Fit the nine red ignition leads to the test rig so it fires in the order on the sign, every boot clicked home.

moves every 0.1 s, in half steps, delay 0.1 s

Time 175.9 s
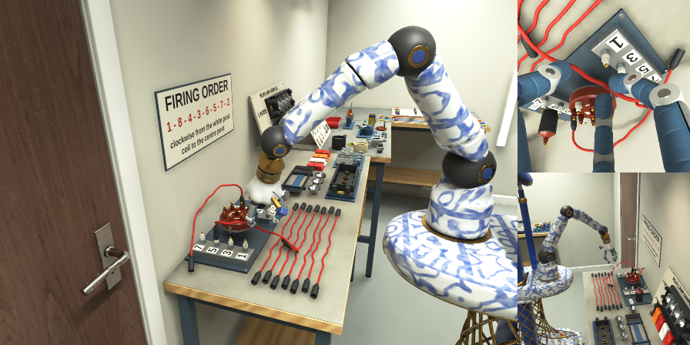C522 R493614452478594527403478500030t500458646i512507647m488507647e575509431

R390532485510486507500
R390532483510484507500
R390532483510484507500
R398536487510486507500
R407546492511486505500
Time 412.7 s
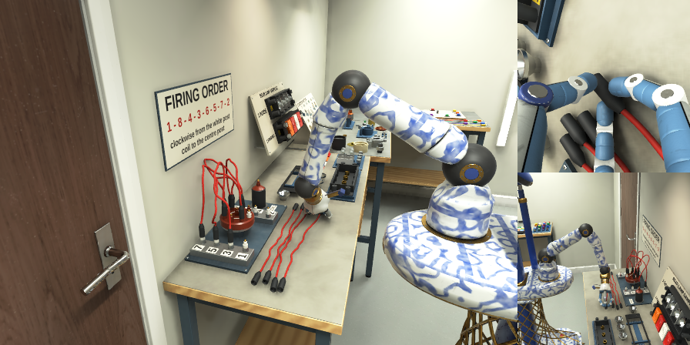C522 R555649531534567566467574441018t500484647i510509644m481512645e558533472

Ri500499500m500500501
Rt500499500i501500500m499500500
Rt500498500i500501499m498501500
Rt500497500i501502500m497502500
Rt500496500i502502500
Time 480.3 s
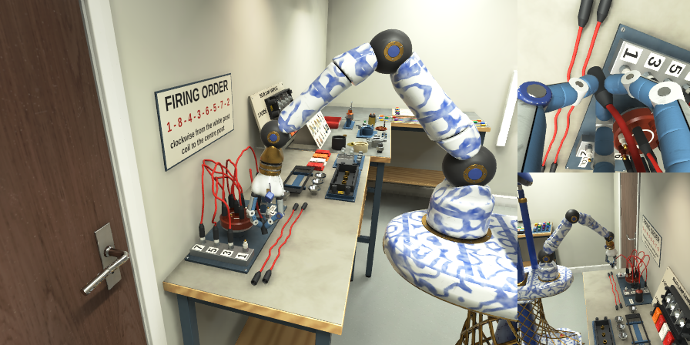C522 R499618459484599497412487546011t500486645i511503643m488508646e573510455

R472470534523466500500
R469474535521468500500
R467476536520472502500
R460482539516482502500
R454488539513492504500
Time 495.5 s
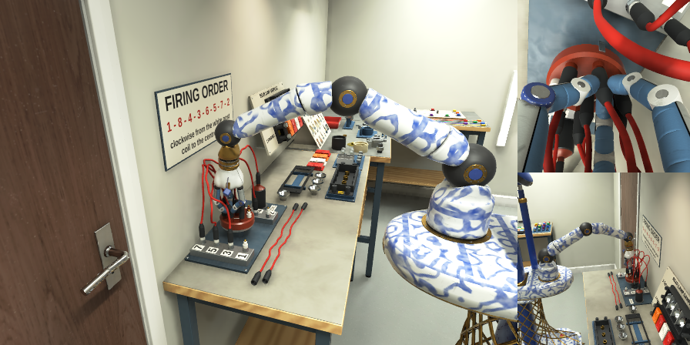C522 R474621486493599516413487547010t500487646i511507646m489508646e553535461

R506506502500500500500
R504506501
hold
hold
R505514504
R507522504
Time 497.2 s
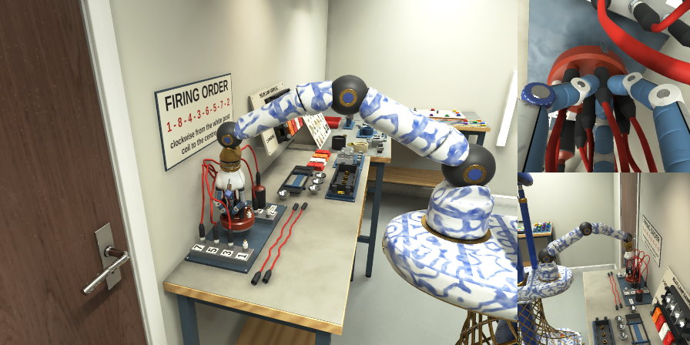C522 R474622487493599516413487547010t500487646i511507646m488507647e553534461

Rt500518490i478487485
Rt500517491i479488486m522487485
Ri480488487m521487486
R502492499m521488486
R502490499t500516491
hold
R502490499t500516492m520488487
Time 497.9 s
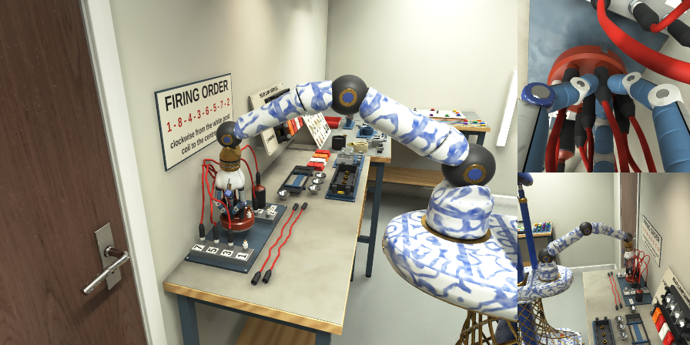C522 R474622487493599516413487547011t500486647i511506646m488507647e553534461

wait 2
Rt500515492i481489488m519489487
Rt500508495i489494493m512493492
Rt500498498i501501498m500500497
Rt500492500i508505500m493504500
Rt500491500i509505500m492504500
Rt500492501i508505501m492504501
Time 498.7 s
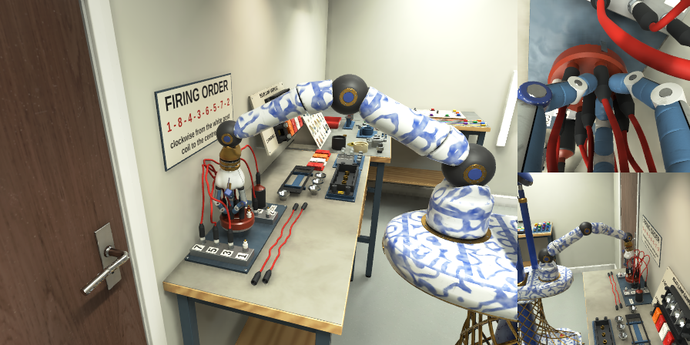C522 R474621487493599516413486547016t500483646i513508646m486508646e554534460

Rt500497500i504502500m494503500
Rm496502500
Rt500501500
Ri499500500
R500498500
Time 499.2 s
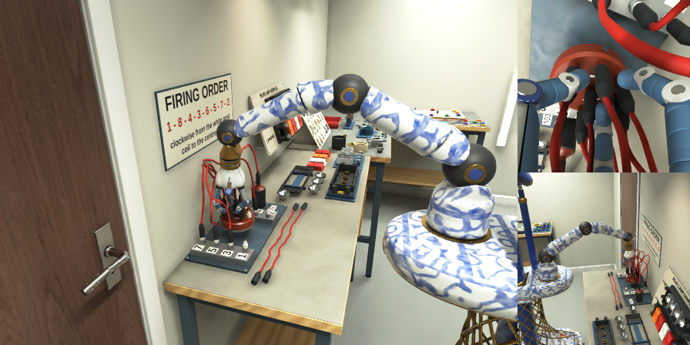C522 R475620486493599516413486547032t500477646i520512646m478513647e554534460

R500492500
R501480498m501499500
R502466494501496502500
R503458490503490505500m502499500
R509454484504482507500m502499500
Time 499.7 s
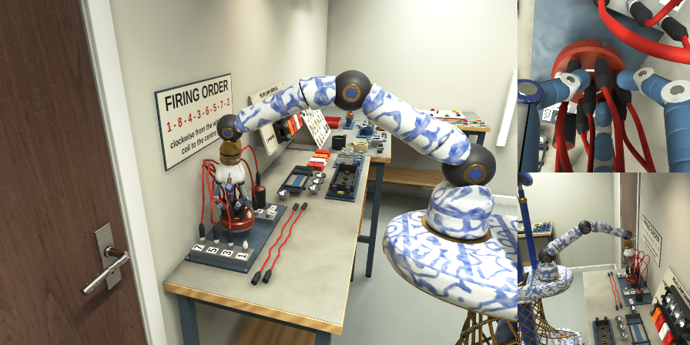C522 R475616486492598516412485545031t500477647i519512646m478512647e555532460

R516456473505476505500
R527464464505470505500
R537474458503468503500
R550482456502470501500
R563488460501474498500
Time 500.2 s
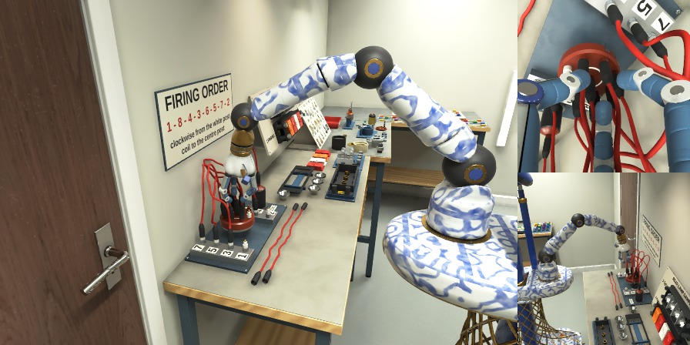C522 R481607477483597517405479522029t500477647i519512646m480511647e564518457

R575496471499476498500
R579502485497474495500
R577506501498474491500
R566508508500476492500
R548506507502482492500
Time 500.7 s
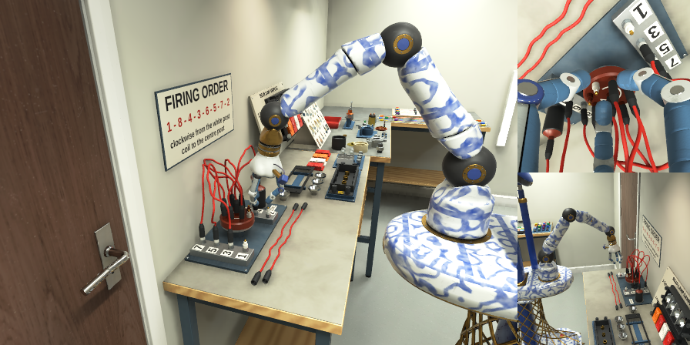C522 R500607473483598513401483499029t500477647i519512646m480511647e579506456

R531504507502488494500
R514502502
R504500501
hold
hold
hold
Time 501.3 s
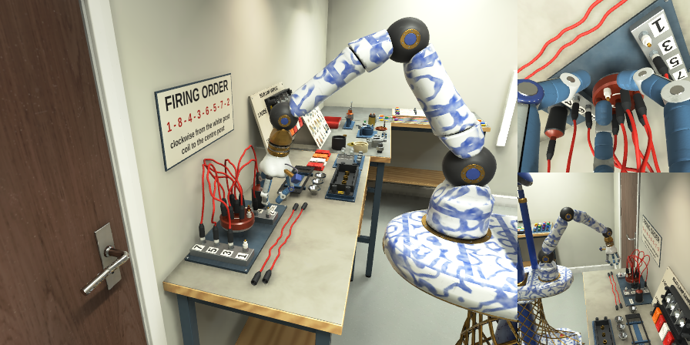C522 R505608474485598513401486492029t500477647i519512646m480511647e583504456

hold
R499502502
R499504502
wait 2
R500500500
hold
R503502503501496498500
R509504511503492497500
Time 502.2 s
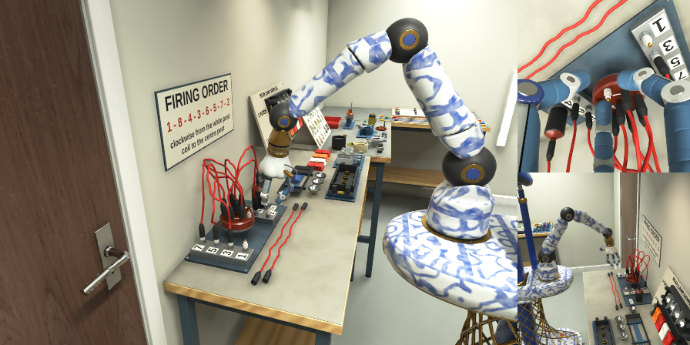C522 R505608474485598513401486492029t500477647i519512646m480511647e582504457

R519508522509486492500
R531514536515478485500
R542520549521468479500
R551524562524462474500
R553526569525458470500
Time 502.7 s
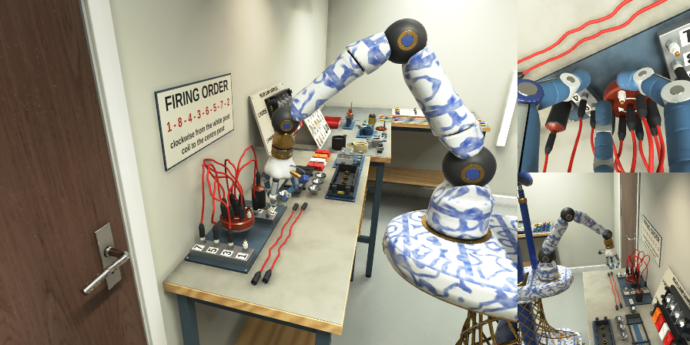C522 R512611481492598520403497475029t500477647i519512646m480511647e582505458

R550528572524458467500
R549530576522458465500
R545532577523458463500
R543534577522458460500
R538538577520460460500
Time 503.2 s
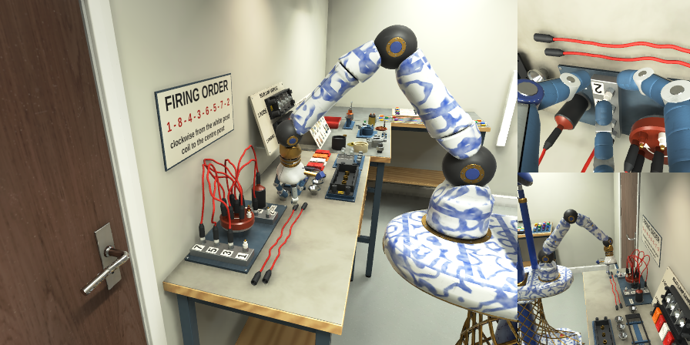C522 R525619501509591540423532445029t500477647i519512646m480511647e577508460

R537544581518464459500
R532550584515468461500
R529552581514472466500
R523550571510478474500
R519542557507484481500
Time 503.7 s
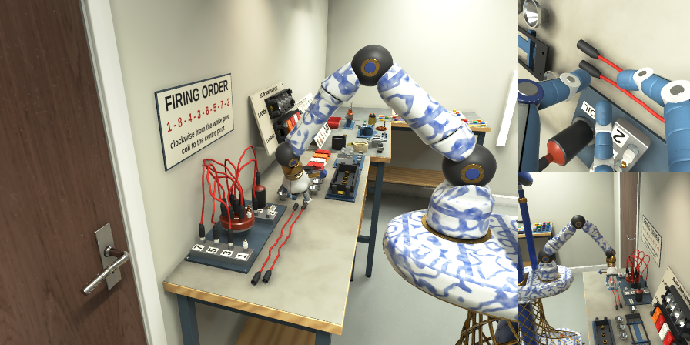C522 R534630522523579557459561433029t500477647i519512646m480511647e566519466

R513530541506490487500
R507518525
R503506511501498498500
R501502502
hold
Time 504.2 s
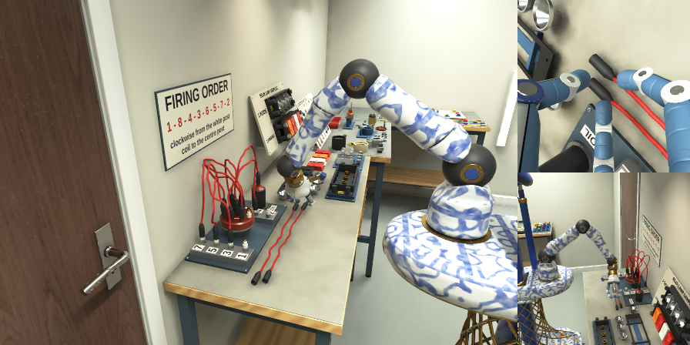C522 R537637532527574562471567432029t500477647i519512646m480511647e562526469

hold
hold
R504508514497500503500
R511518528492500506500
R514524537488500507500
R516524540488500507500
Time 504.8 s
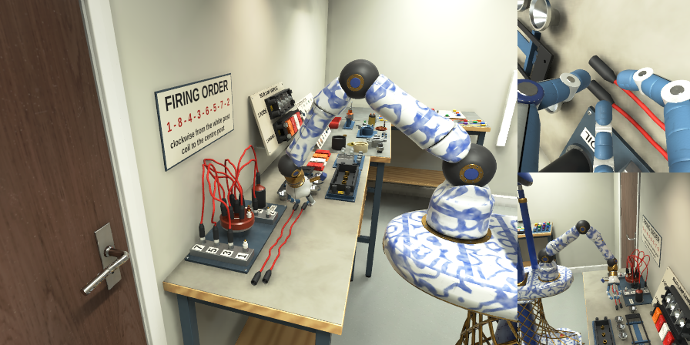C522 R538639534525576560470565430029t500477647i519512646m480512647e562526472

R514524537488500507500
R512522532490500507500
R507520521
R504516507498500501500
R504508499
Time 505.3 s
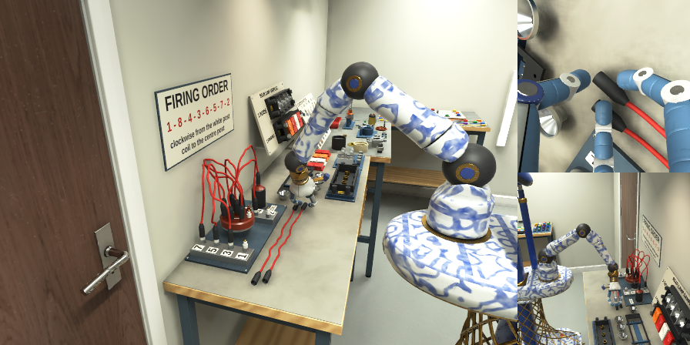C522 R541645543521582553467557425029t500477647i519512646m480511647e565529481

R507502498500502500500
R512500493500506500500
R519500491500510500500e505496504
R519498491500512500500
R517498492500512500500
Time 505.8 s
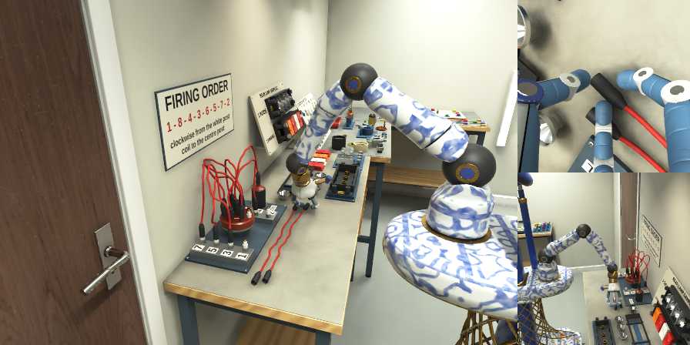C522 R543646542523583551464556426029t500477647i519512646m480511647e565529481

R504500495505510497500
R494502500510508494500
R489506501512504493500
R494512500513502491500
R498514499512500493500
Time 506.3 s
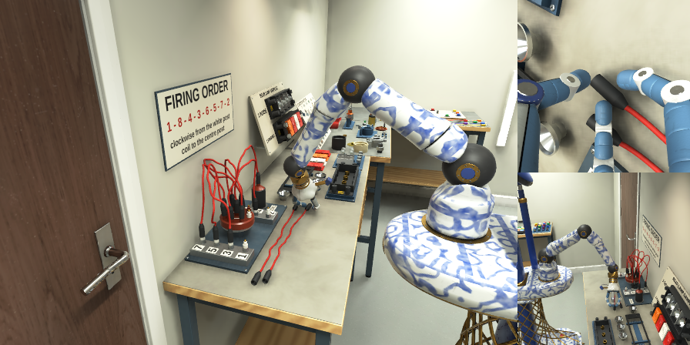C522 R544647541529579554460561432029t500477647i519512646m480511647e563531479

R501516498510500494500
hold
R500504500
Ri501501501
hold
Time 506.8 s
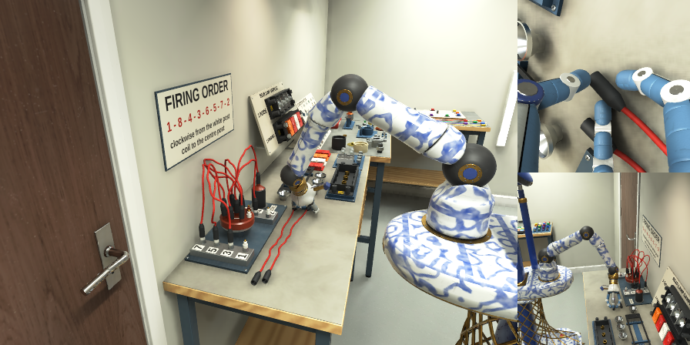C522 R544649541533574559462567436029t500477647i519511646m480510646e558536477

Rt500507500i493497501m508497500
Ri490495501m511495500
Rm510496500
Rt500503500m507497500
Ri494500499m506499499
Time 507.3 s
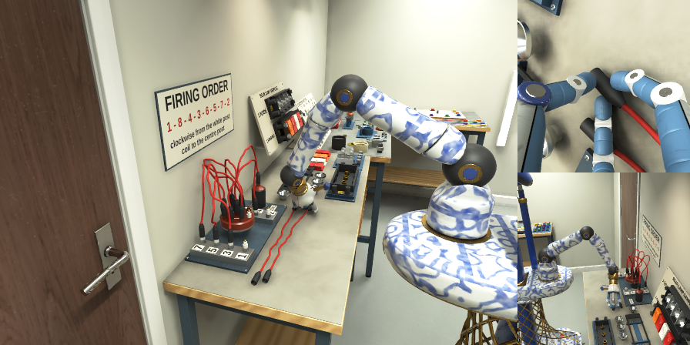C522 R544649541533574559462567436016t500483647i515507648m485507648e558536477

hold
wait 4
R501494502
R503482503
R505460505500498500500
R506440510500494500500
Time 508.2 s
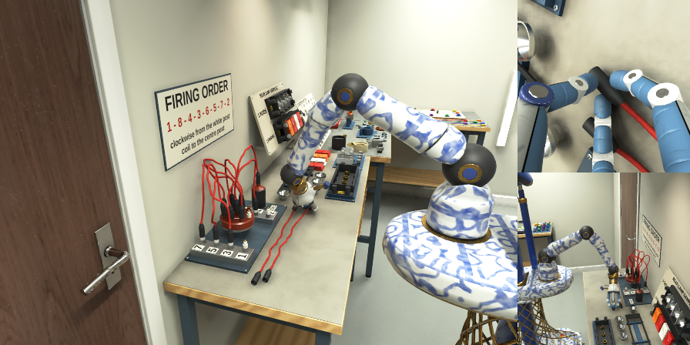C522 R544648541532574559462567436015t500485647i515507649m486507649e559535477

R506416514498486499500
R508400515496480501500
R505396512496474501500
R496404505498468501500
R476430489498466501500
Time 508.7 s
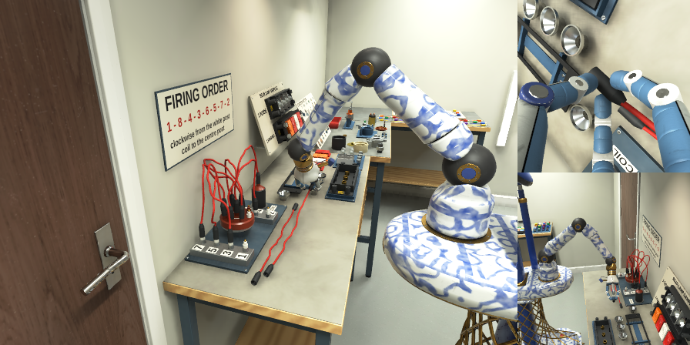C522 R546626544524576561471565430015t500485647i514507649m486507649e572518474

R454458472499466502500
R430488453500466500500
R415508440502466501500
R408518434504466501500
R407522434506466500500
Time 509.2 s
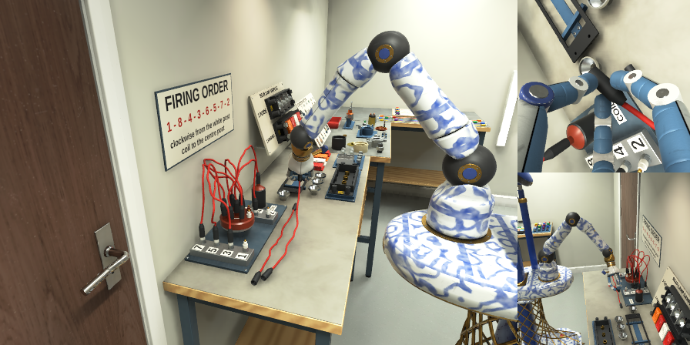C522 R532617536503576565493565425015t500485647i514507649m486507649e577511467

R408522434506466500500
R414524436506468500500
R426530446506472502500e466528482
R443536459506478502500e466530488
R465536476504486501500
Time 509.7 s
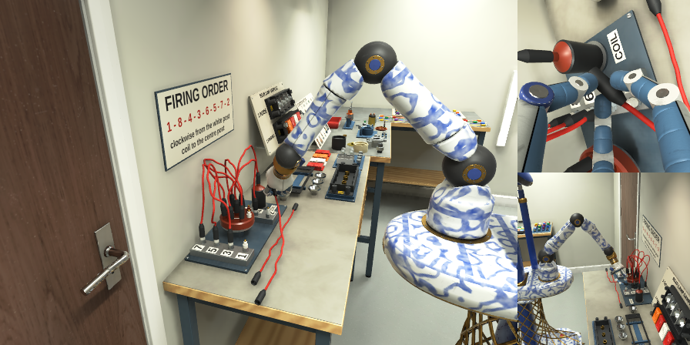C522 R509623519485572568515569429015t500485647i514507649m486507649e567517460

R483528487
R495516495500498500500
hold
hold
hold
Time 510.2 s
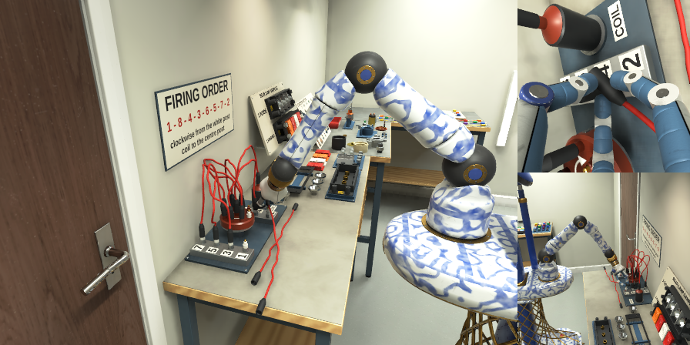C522 R503629516480571568519571432015t500485647i514507649m486507649e562521459

R502508501508500502500
R504516501517500505500
R502522499527500506500
R503520497533500509500
R502520494531500509500
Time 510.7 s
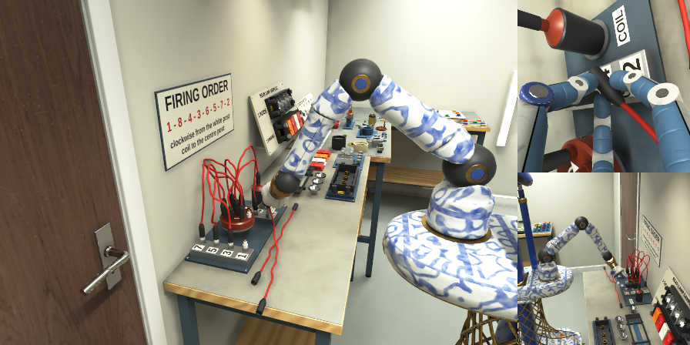C522 R504632516478560577516580442015t500485647i514506649m486506648e558525455

R501518496527500508500
R501512498517500505500
hold
Rt500503499i495499499m504500499
Rt500504498
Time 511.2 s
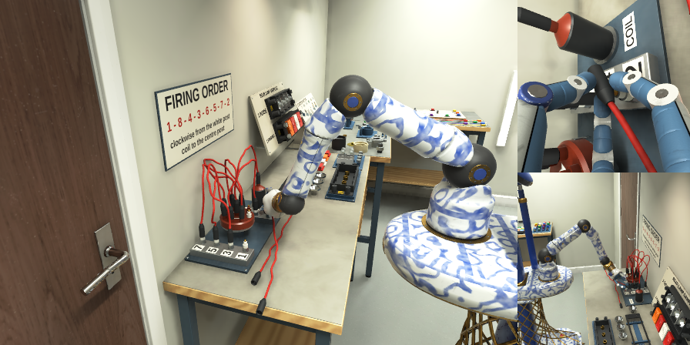C522 R504634515475546585512589455015t500483647i513507649m487506648e552533449

Rt500506497i496499498
R502504501
R500506500t500507496
hold
R501504498
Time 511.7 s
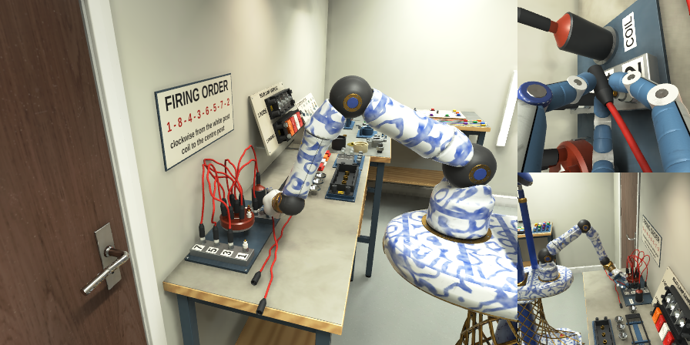C522 R504635516475546585512589456014t500483647i513507648m487506648e552534449

hold
hold
Rt500503499i492496496m509496496
Rt500515493i477488486m523487485
Rt500526485i466481472m534481471
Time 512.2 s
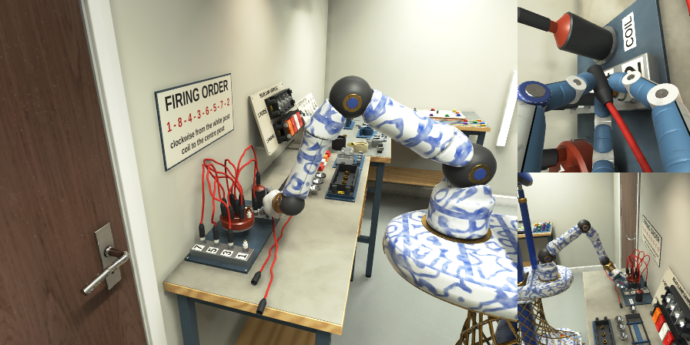C522 R504635516475546585512589456013t500483647i512506648m488506648e552534449

Rt500531479i462480465m538480464
Ri463480466m537481465
R501492498494500500500m536481467
R501482498485500502500i464480467
R502470501472502503500t500529481m536480466
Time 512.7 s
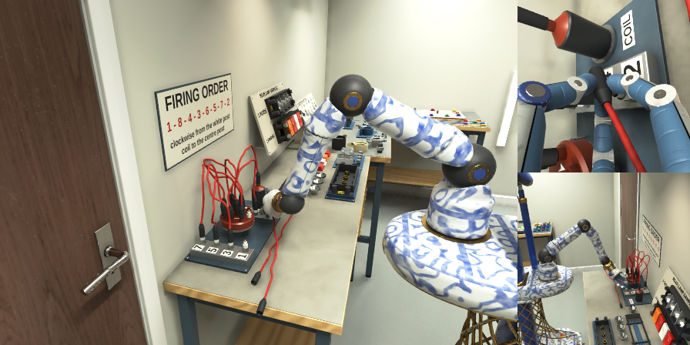C522 R504634515475548584512587453010t500484645i510506647m490505647e552533449

R503462503460504503500
R503464503449506504500
R503468503442508506500
R501472502440508506500
R501478502440508506500
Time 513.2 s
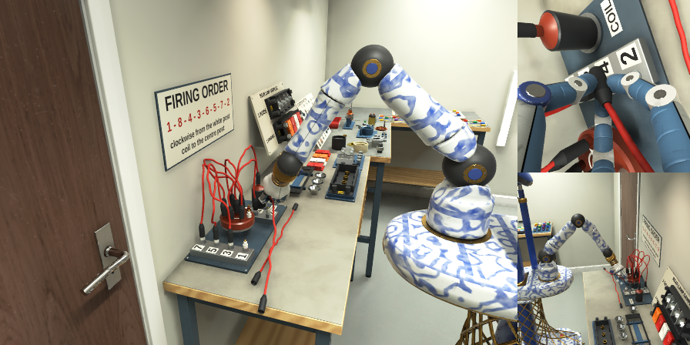C522 R505627515477577560506562422010t500484645i510506647m490505647e566518459

R501482504438510505500
R498484506436510505500
R498490506437510503500
R498494506439508501500
R498498506442508500500
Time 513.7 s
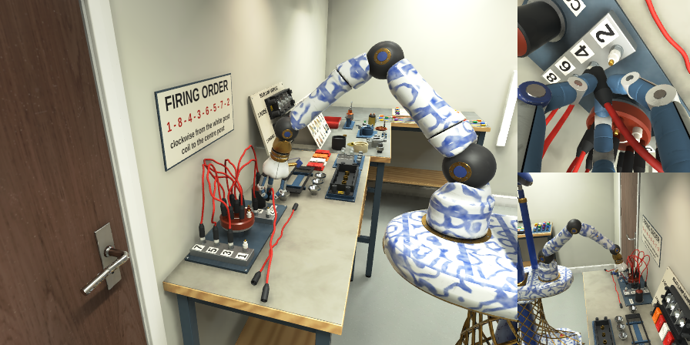C522 R505624515477596516497516401010t500484645i510506647m490505647e582516485

R498500506446508499500
R499502504459506499500
R499502502473504499500i465478467m536479467
R500500500485502500500
hold
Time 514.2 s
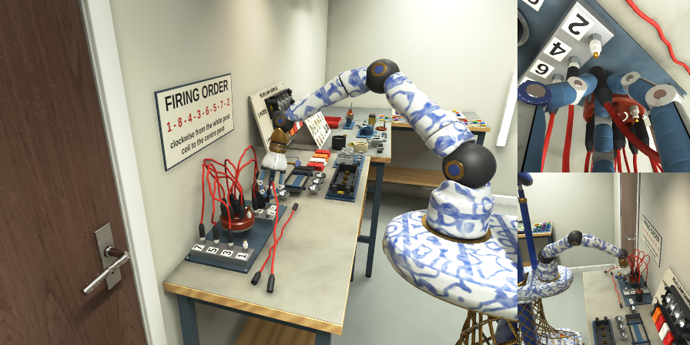C522 R505624515478596484492482402010t500484646i511505647m490505647e588529503

hold
hold
hold
R501510502499500498500
R501518502497500495500
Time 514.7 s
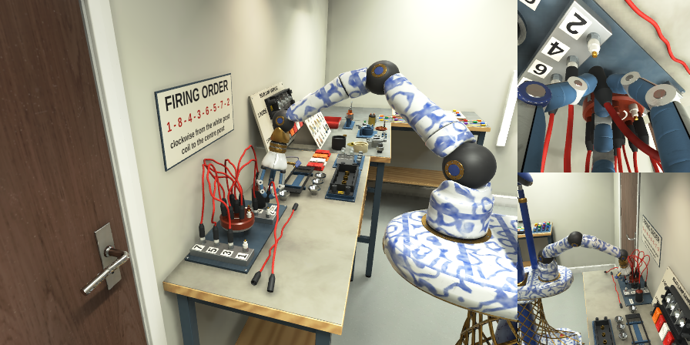C522 R505624515478596482491480402010t500484646i511505647m490505647e588530504

R501524502498498493500
R502526501500498494500
R502524501
R502520501502500499500
R499514502513502499500m535478467
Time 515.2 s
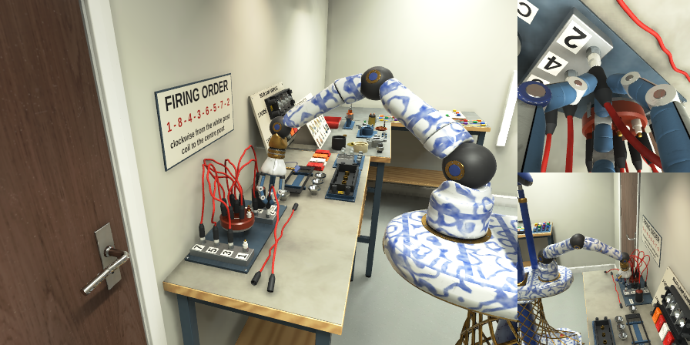C522 R505630516483597481491479403010t500484646i511505647m490505647e585534505

R498512501523502498500
R498510501527502499500
R496512505525500499500
R498510506516500501500
Rt500529480i467478469
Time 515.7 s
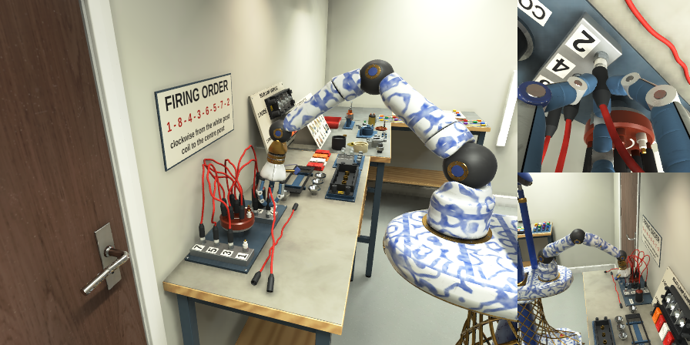C522 R505632516483599499491497400009t500484646i509506646m489504647e582529499

hold
hold
Rt500530480i468477470m537480467
hold
hold
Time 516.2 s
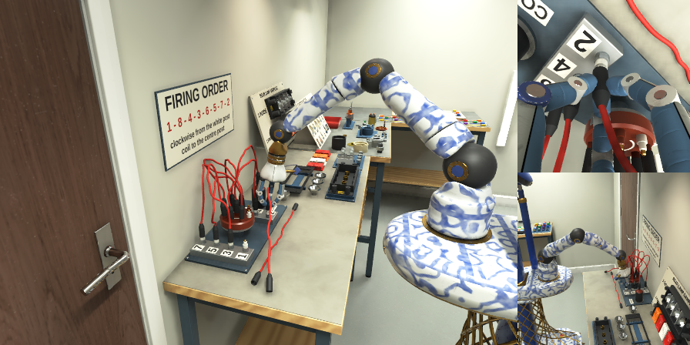C522 R505632515482598500491498400009t500484646i509506646m489504647e581528498

hold
hold
R499518510
R497526512i469476471
R497534512t500529481i465479468m538481465
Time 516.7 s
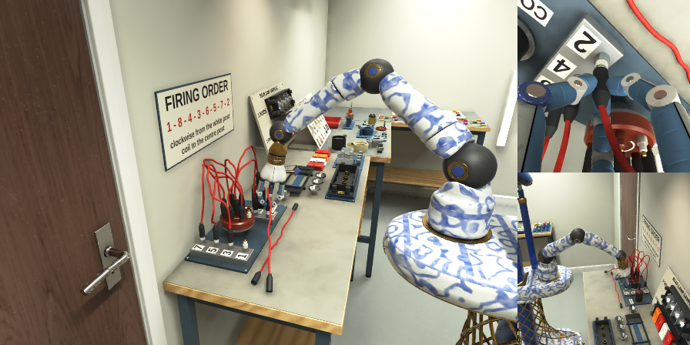C522 R505632516482598499491498400009t500484646i509506645m489504647e581528498

R499538510
R499536510
hold
Ri467479470
hold
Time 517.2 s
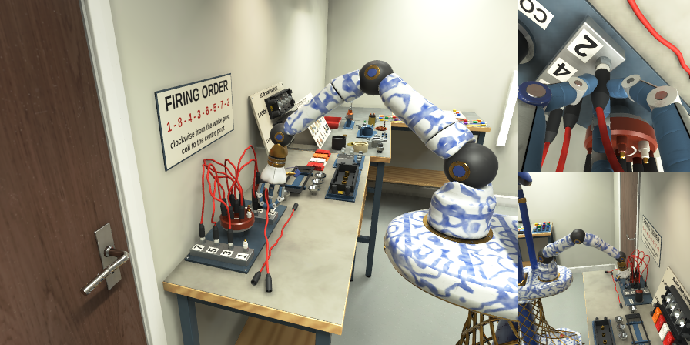C522 R505634516482598500491498400009t500485645i507507644m488504647e581529498

hold
hold
R496518505t500524485i471481476m535483472
R497508503t500521488i474482481m532485477
R498500501t500519489i477484483m529486479
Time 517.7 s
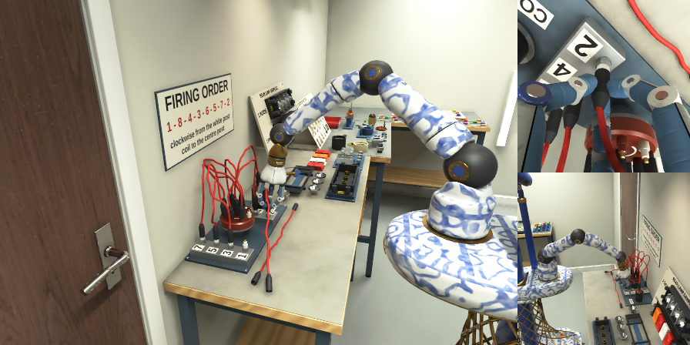C522 R505634516482598500491498400009t500484645i508507644m488504647e581529498

R498492499t500518491i478485485m527487482
R498492501t500517491i479486486m526488483
R499492502t500517491i480487487m525489484
Ri480488487
Rt500517492m524489485
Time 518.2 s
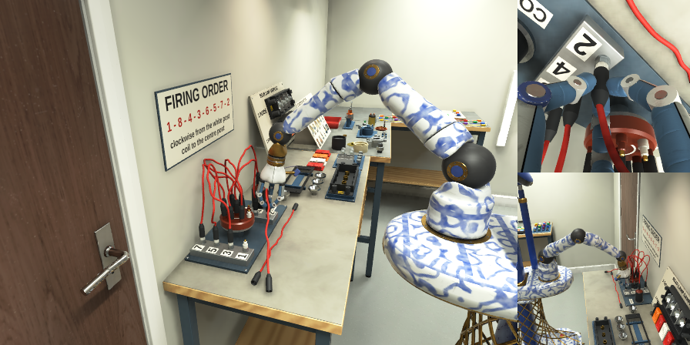C522 R505633516483599500490498400011t500483646i508506645m488504647e581528498

Rt500516492i481488487
Rt500513494i484490491m519491489
Rt500505498i494496497m508497496
Rt500499500i501500500m500500499
Ri501500500m499501500
Rt500498499i501501499m499501499
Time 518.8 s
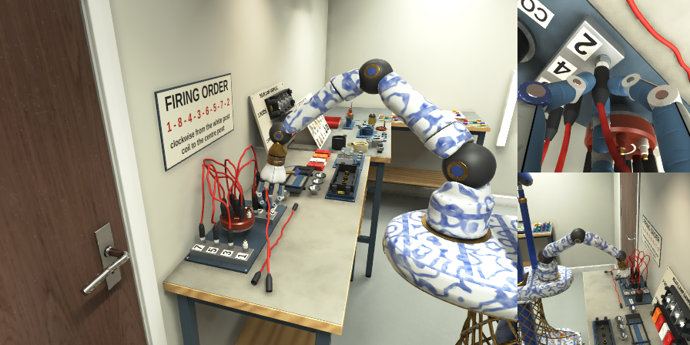C522 R505633516483598500490498400014t500482647i510507646m487505648e581528497

Rt500498499i501500499m498501499
Rt500495499i504502499m495503499
R500500500t500495501i508504500m493505500
Rt500497500i508504500m495505500
Rt500500501i506502501
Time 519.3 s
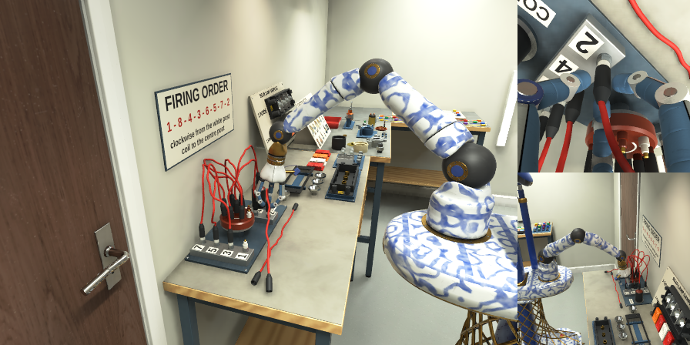C522 R505632516482598500490499400025t500477646i516510646m481508647e581528497

Rt500501500
hold
hold
R501490502
R505478505
R511464520
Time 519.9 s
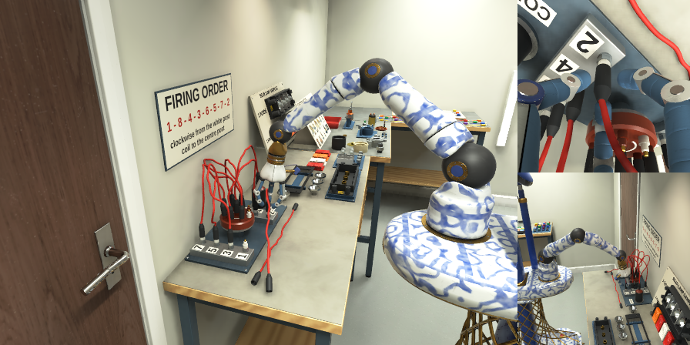C522 R505631516482598500490499400030t500477647i520512647m480511647e581528497

R518456532
R533452538500508500500
R549458533499516498500
R565464506497528497500
R574472475494540498500
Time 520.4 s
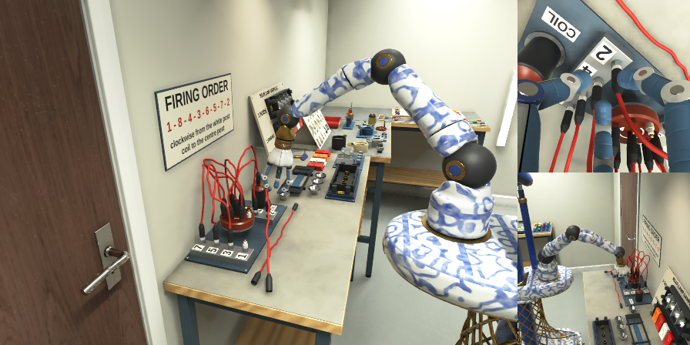C522 R513621524483599501483498402030t500477647i520512647m480511647e589522497

R569480453492550498500
R556488443491556495500
R538494438487558494500
R529496435485560494500
R518500438481560495500
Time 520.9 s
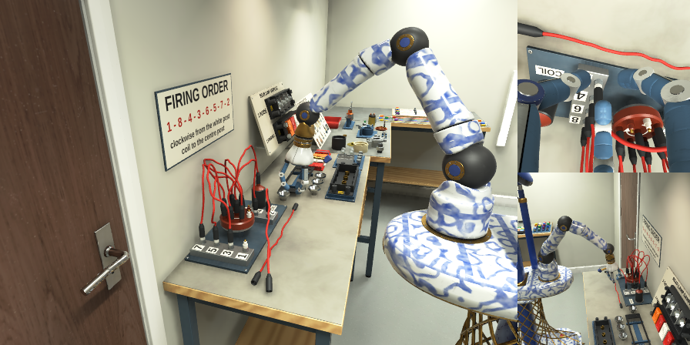C522 R528617511485599501440492420030t500477647i520512647m480511647e597508486

R505504439476558495500
R496506443474554495500
R495506445474554495500
R493508444475554493500
R491508445476554491500
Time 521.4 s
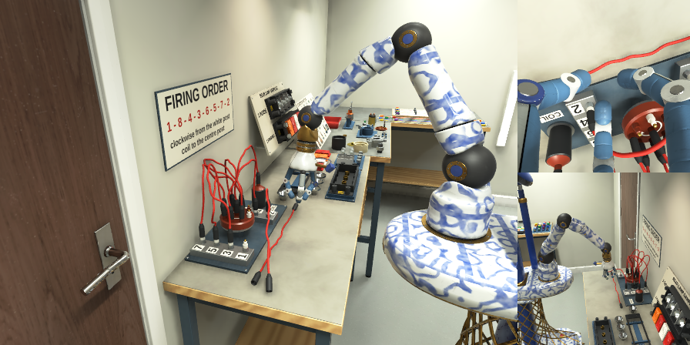C522 R529618495486598488409483463030t500477647i520512647m480511647e596506480

R487506444474554488500
R486506446474554488500e489506503
R486506446475554487500e489508503
R486506446475554485500
R484506446476554483500
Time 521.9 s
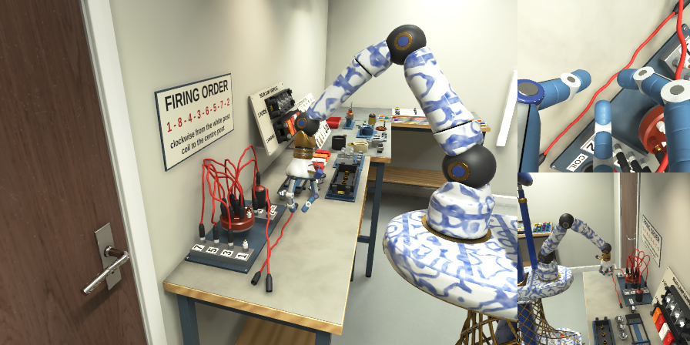C522 R525620480486595473402490514030t500477647i520512647m480511647e592507480

R484506448474552482500
R481506449474552480500
R481508451474552480500
R477512450475550478500
R472514451474550476500
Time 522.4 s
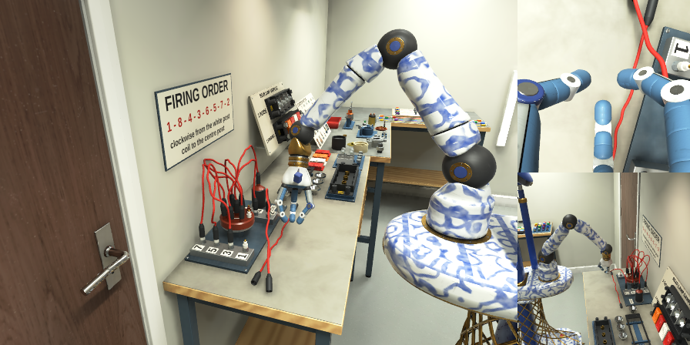C522 R521622466486590459420514558030t500477647i520512647m480511647e587510479

R467518449474548474500
R465524448476548474500
R459534440478544475500
R453544437479540477500
R455542446484530483500
